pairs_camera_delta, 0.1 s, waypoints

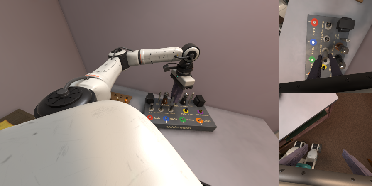R 352 311 9, 0 77 64, 47 57 -68, 128. L 203 35 543, 0 77 64, -19 -63 75, 25. Base. Head 62 40. Camera 1336, 0 -77 -64

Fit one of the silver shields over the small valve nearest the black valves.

R: position x=+0 y=+1 z=+0 | L: position x=+0 y=+3 z=+2 rotation rx=+0.1 ry=+0.4 rz=+0.2 grip=-25 | base forward=+0 left=+0 turn_left=+0.0 | head pan=-0.2 tilt=+0.0
